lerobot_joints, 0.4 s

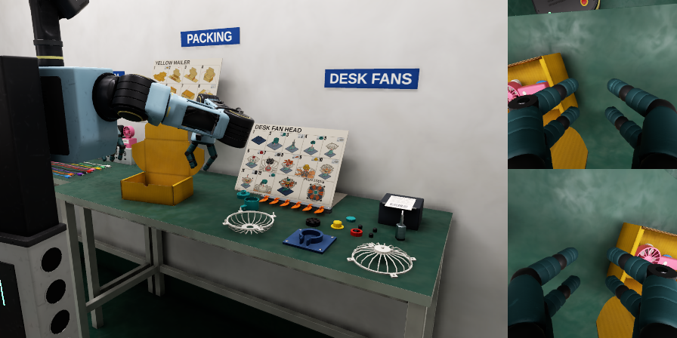R joints 60 48 -59 101 80 -100 -57, 464 -199 149, -9 12 -99, -25 96 14, 30, tips 19 -23 131, 19 23 131, -19 23 131, -19 -23 131. L joints 66 48 -67 100 84 -96 -56, 463 192 147, -10 -11 -99, 25 96 -14, 30, tips 19 23 131, 19 -23 131, -19 -23 131, -19 23 131. Torso joints 718. Base. Camera -690 -818 455, 91 33 -24, 34 -94 0
{"right_j1.pos": 60.3, "right_j2.pos": 47.5, "right_j3.pos": -59.2, "right_j4.pos": 100.6, "right_j5.pos": 80.5, "right_j6.pos": -99.8, "right_j7.pos": -57.5, "right_grip.pos": 26, "right_thumb_x.pos": 18.5, "right_thumb_y.pos": -22.8, "right_thumb_z.pos": 131.5, "right_index_x.pos": 18.6, "right_index_y.pos": 23.0, "right_index_z.pos": 130.9, "right_middle_x.pos": -18.6, "right_middle_y.pos": 22.9, "right_middle_z.pos": 130.6, "right_ring_x.pos": -18.6, "right_ring_y.pos": -22.5, "right_ring_z.pos": 131.2, "left_j1.pos": 66.2, "left_j2.pos": 48.4, "left_j3.pos": -67.0, "left_j4.pos": 100.3, "left_j5.pos": 84.0, "left_j6.pos": -96.0, "left_j7.pos": -55.8, "left_grip.pos": 27, "left_thumb_x.pos": 18.5, "left_thumb_y.pos": 23.4, "left_thumb_z.pos": 130.6, "left_index_x.pos": 18.6, "left_index_y.pos": -22.6, "left_index_z.pos": 131.1, "left_middle_x.pos": -18.6, "left_middle_y.pos": -22.8, "left_middle_z.pos": 130.9, "left_ring_x.pos": -18.6, "left_ring_y.pos": 23.0, "left_ring_z.pos": 131.0, "t1.pos": 718.0, "forward.pos": 0.0, "left.pos": 0.0, "turn_left.pos": 0.0}

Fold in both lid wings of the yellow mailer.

{"right_j1.pos": 64.1, "right_j2.pos": 42.5, "right_j3.pos": -57.7, "right_j4.pos": 83.3, "right_j5.pos": 91.1, "right_j6.pos": -106.6, "right_j7.pos": -90.9, "right_grip.pos": 27, "right_thumb_x.pos": 18.5, "right_thumb_y.pos": -22.7, "right_thumb_z.pos": 131.5, "right_index_x.pos": 18.6, "right_index_y.pos": 23.2, "right_index_z.pos": 131.0, "right_middle_x.pos": -18.6, "right_middle_y.pos": 23.2, "right_middle_z.pos": 130.7, "right_ring_x.pos": -18.6, "right_ring_y.pos": -22.3, "right_ring_z.pos": 130.8, "left_j1.pos": 68.0, "left_j2.pos": 43.8, "left_j3.pos": -64.1, "left_j4.pos": 84.1, "left_j5.pos": 94.6, "left_j6.pos": -102.9, "left_j7.pos": -89.2, "left_grip.pos": 27, "left_thumb_x.pos": 18.5, "left_thumb_y.pos": 23.5, "left_thumb_z.pos": 130.5, "left_index_x.pos": 18.6, "left_index_y.pos": -23.0, "left_index_z.pos": 131.2, "left_middle_x.pos": -18.6, "left_middle_y.pos": -23.1, "left_middle_z.pos": 131.0, "left_ring_x.pos": -18.6, "left_ring_y.pos": 22.7, "left_ring_z.pos": 131.1, "t1.pos": 718.3, "forward.pos": 0.0, "left.pos": 0.1, "turn_left.pos": 0.0}
